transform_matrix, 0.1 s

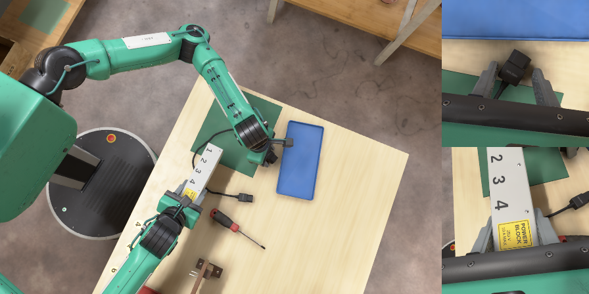R 511 163 114, -3 73 -68, 100 4 0, 50. L 651 378 18, 35 5 -93, 15 -99 0, 50. Camera 637 116 1120, -12 19 -98, 87 50 -1
right matrix: -0.028 0.999 -0.027 0.511 0.684 0.039 0.729 0.163 0.729 0.002 -0.684 0.114; gripper: 0.050
left matrix: 0.923 0.154 0.351 0.651 0.145 -0.988 0.052 0.378 0.355 0.003 -0.935 0.018; gripper: 0.050

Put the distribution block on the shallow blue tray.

right matrix: -0.028 0.999 -0.026 0.511 0.679 0.039 0.733 0.162 0.733 0.003 -0.680 0.115; gripper: 0.040
left matrix: 0.923 0.158 0.351 0.647 0.149 -0.987 0.053 0.377 0.355 0.003 -0.935 0.029
